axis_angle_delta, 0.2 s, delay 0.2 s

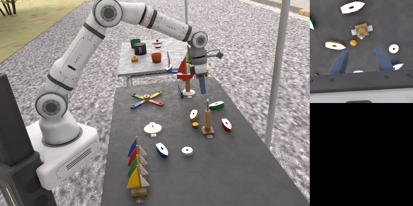R 525 -420 235, 5 -8 -100, -87 -49 0, 56. Base. Camera -477 -873 737, 72 52 -46, 55 -83 -9

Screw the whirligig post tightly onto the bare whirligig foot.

position: 1.1 -1.8 -7.5; rotation: 0.85 0.48 0.20 6.2
base: 0.0 0.0 0.0
